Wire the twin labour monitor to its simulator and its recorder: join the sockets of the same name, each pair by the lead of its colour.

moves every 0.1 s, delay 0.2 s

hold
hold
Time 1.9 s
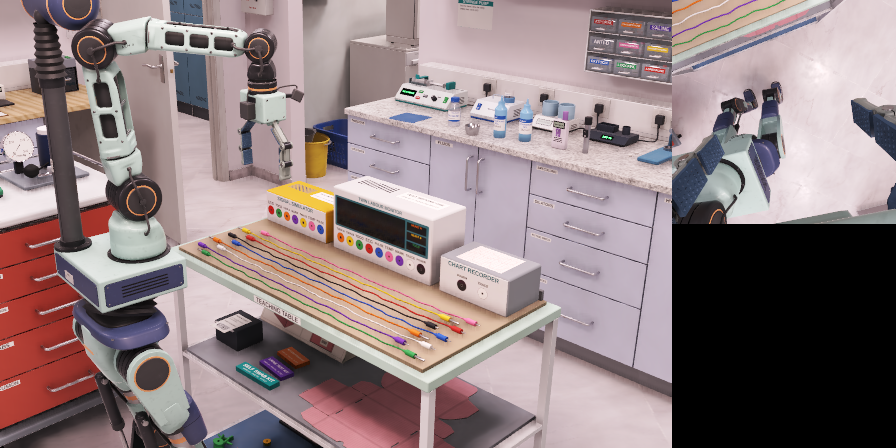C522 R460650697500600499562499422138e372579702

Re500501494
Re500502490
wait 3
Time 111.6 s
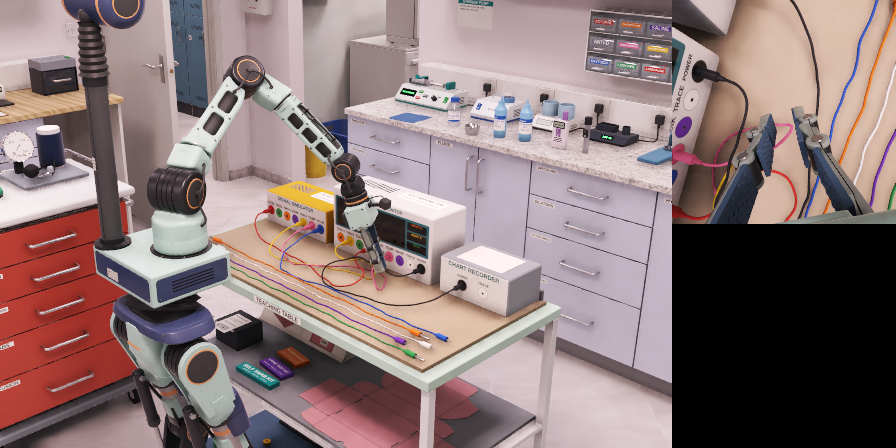C522 R532738761532594489466500406023e443615782

R532501444499521499500
R532501443500519500500
R533501442500517500500
R532502445500514499500
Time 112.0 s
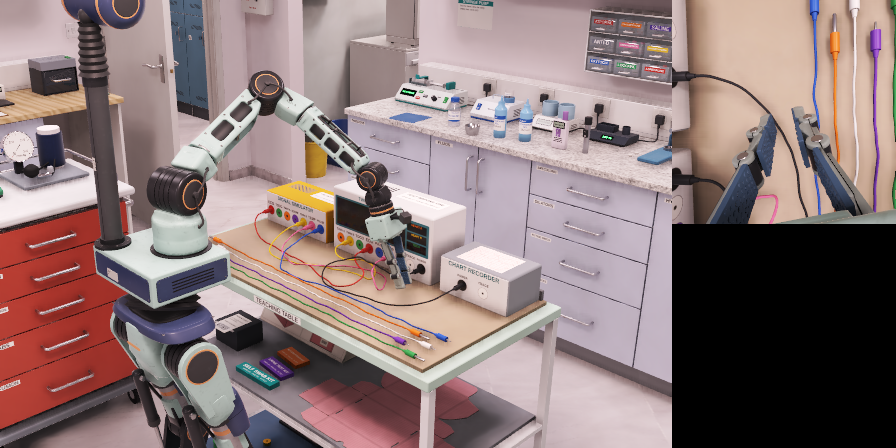C522 R546739736527594479439500421023e458626779

R531507446499510499500e536523475
R528513451500505499500e533522473
R522520460500502499500
R515524473
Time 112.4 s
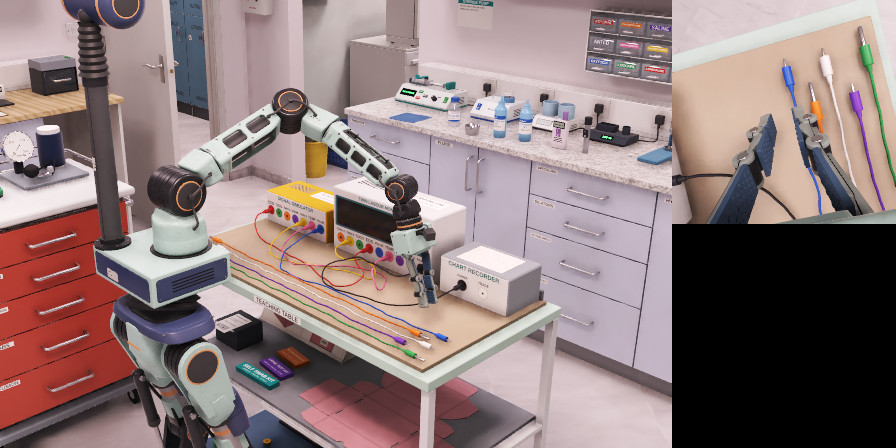C522 R559742713523594475427500432023e474636768

R509521486
R505516494
R502507498
R500502500
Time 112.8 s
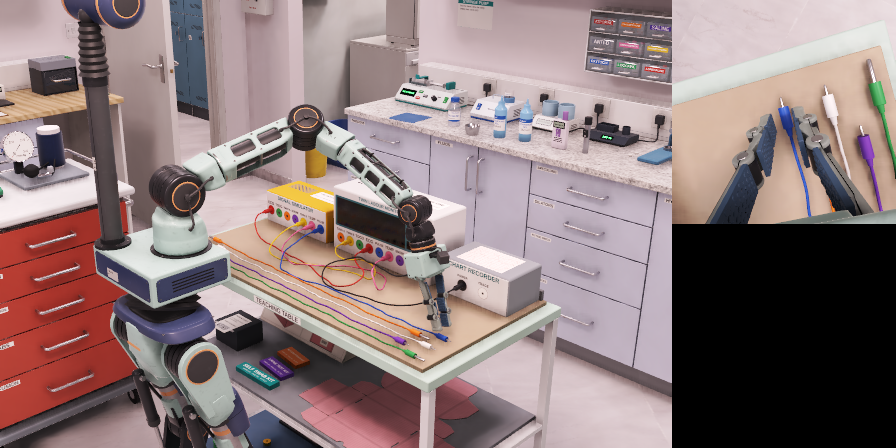C522 R563751705523594475427500432023e480642762

hold
hold
R499506501
R499511501
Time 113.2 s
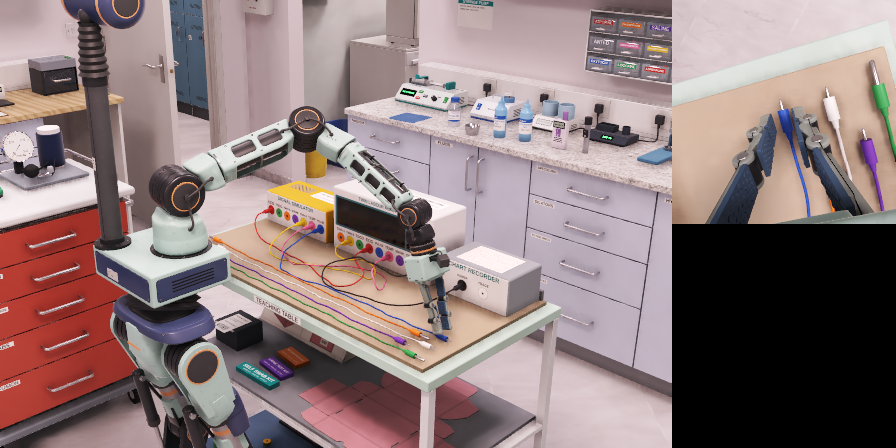C522 R563751705524594475427500432023e480642762

R499513501
R500511500
R500507500
hold
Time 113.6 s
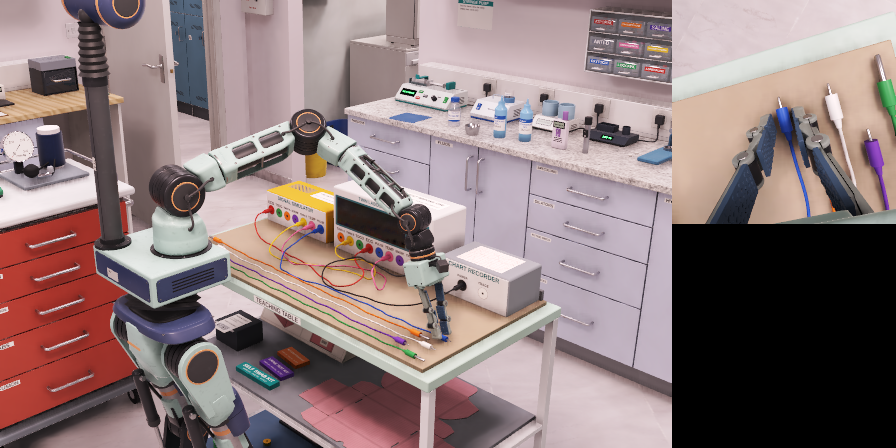C522 R563756705524594475427500432023e481645762

hold
R500502500500499500477
hold
R500502500500500500500
R501501501
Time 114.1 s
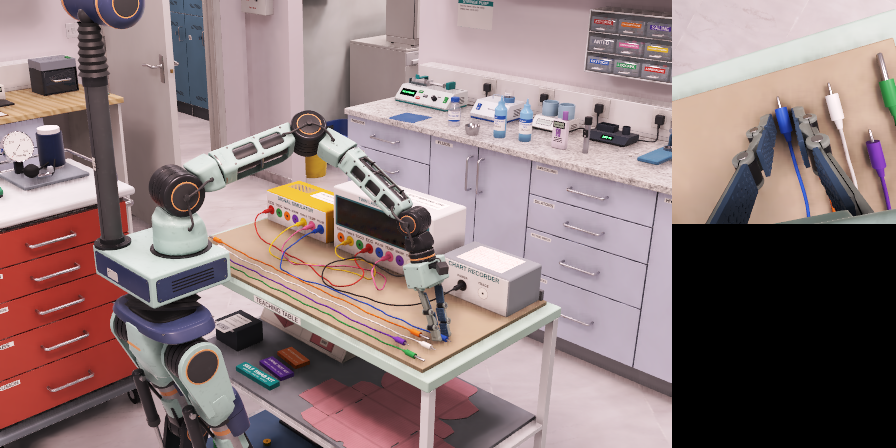C522 R563756705524594475427500431021e481645762

hold
hold
hold
hold
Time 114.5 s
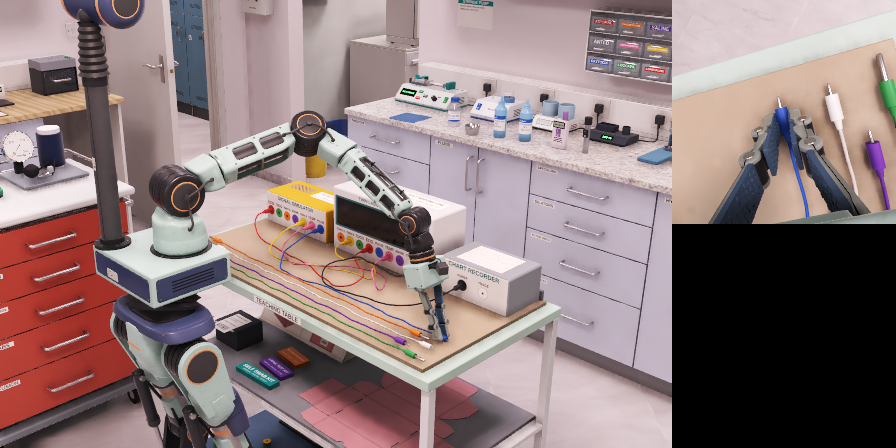C522 R563757705523594475427500432013e481645762

R500490500
R499477502500499500500
R494462512500496500500e485475510
R488456525500491500500e476466516
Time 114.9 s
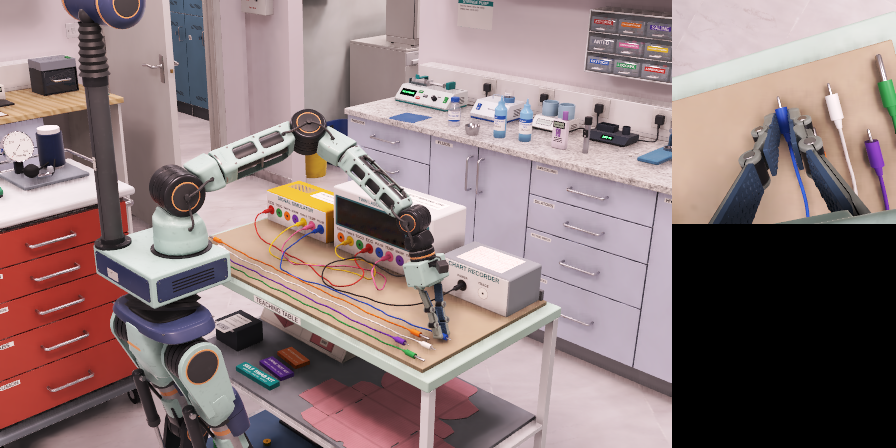C522 R563752706524594475428500431013e480642762

R481465542500483500500
R475480553499476501500
R472493559499471501500
R472498560500468500500
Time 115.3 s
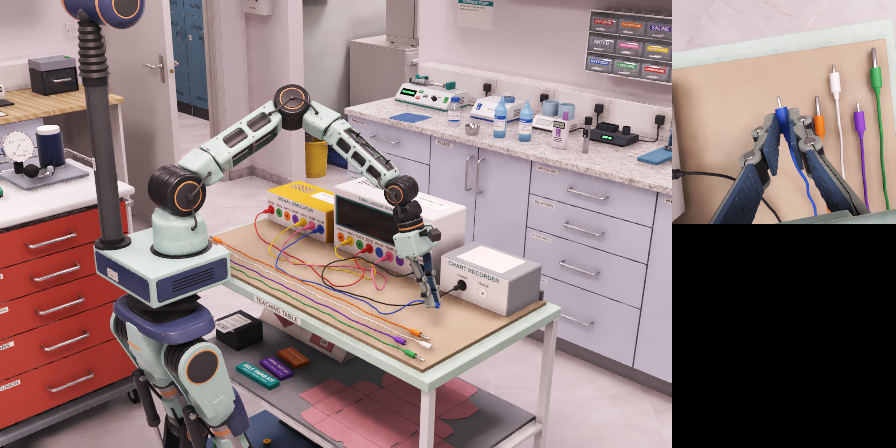C522 R555738722529594481446500416013e468625768

R474500557501467500500
R475500554501467501500e484472486
R475500554500467501500
R475500554500468500500
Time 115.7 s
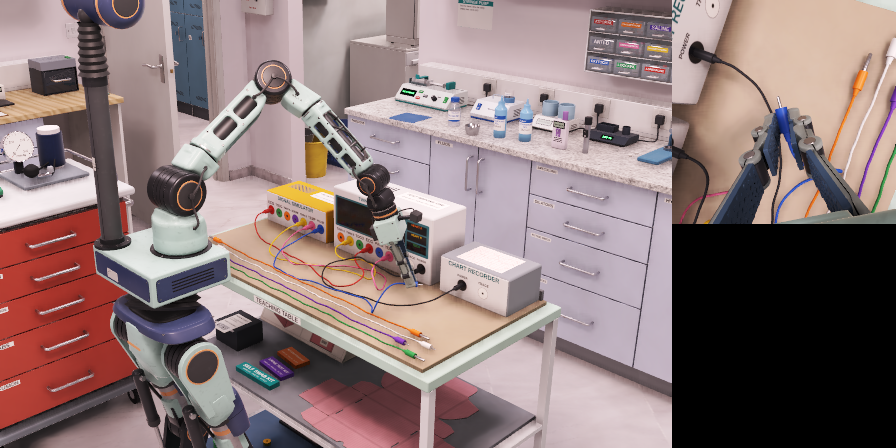C522 R544737747535594497491500400013e458611765

R474499556500467500500
R474499557501467500500
R472499560501469500500
R472500559500472500500
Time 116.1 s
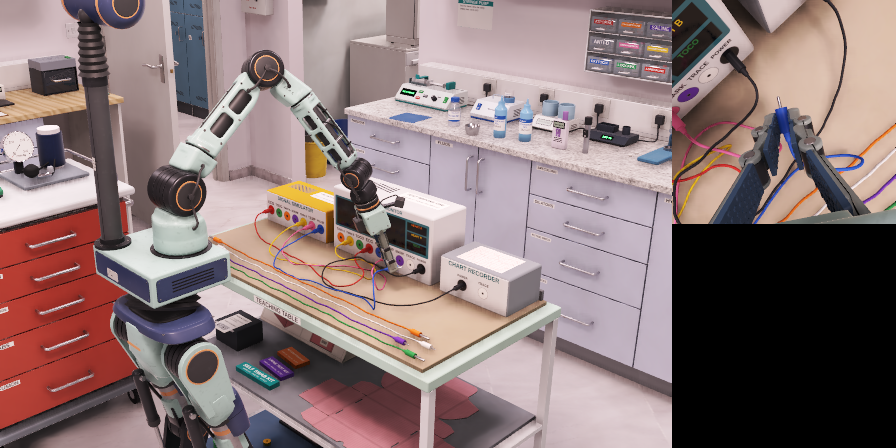C522 R533737771532594513539500408013e454604759

R473504561500478501500
R479508559500485501500e493510524
R489515549e497517527
R498520537501498500500e503521523
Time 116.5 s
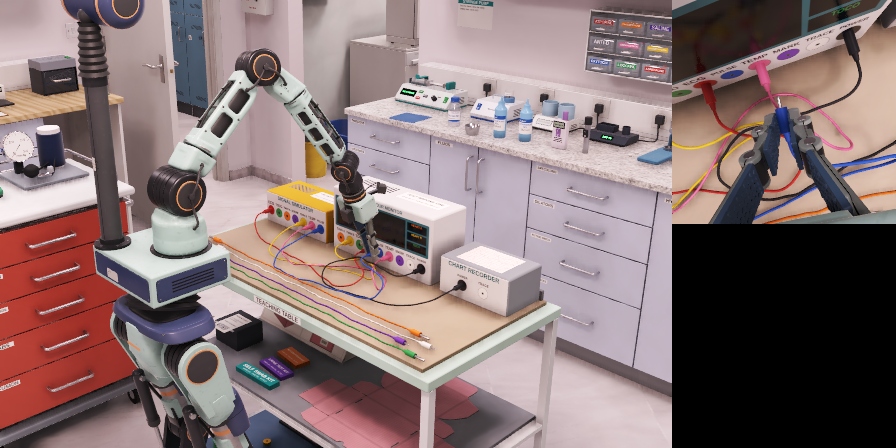C522 R522739797525594522567500426013e451605765

R505520523
R507514511
R505507504
hold
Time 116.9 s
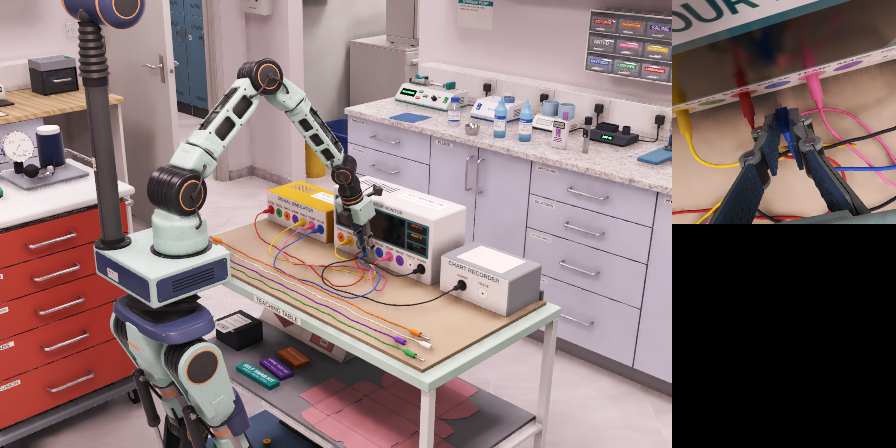C522 R523747808524594523569500427013e452613773

hold
hold
R501500500
R502500501499500501500
R504500502
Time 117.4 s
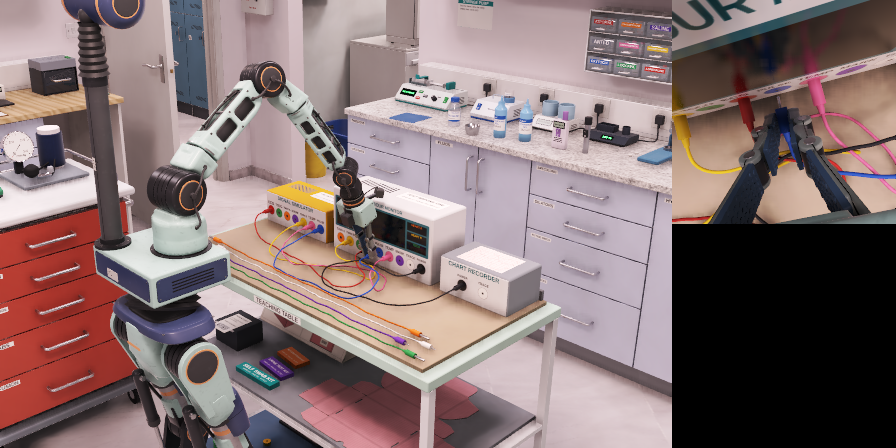C522 R523747809525594524569500427013e453613773

R504500503
R504500504
R504500504
R504500504
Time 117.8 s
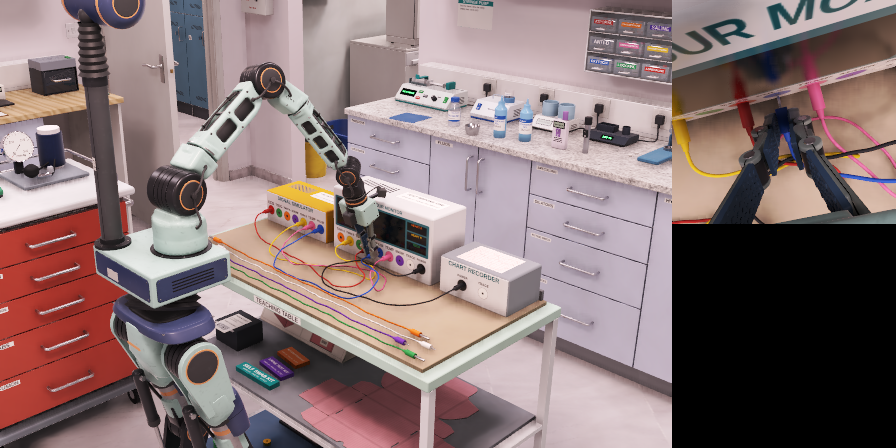C522 R525747810524594523569500427013e453615775

R505500504
R506499506
R507499506
R506499506
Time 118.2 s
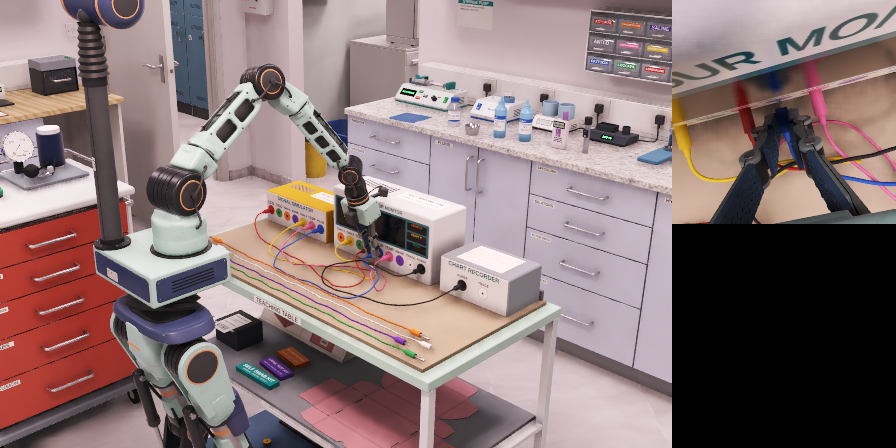C522 R526747811523595522569500427013e453616776

R508499508
R509499509
R510499510
R511499511
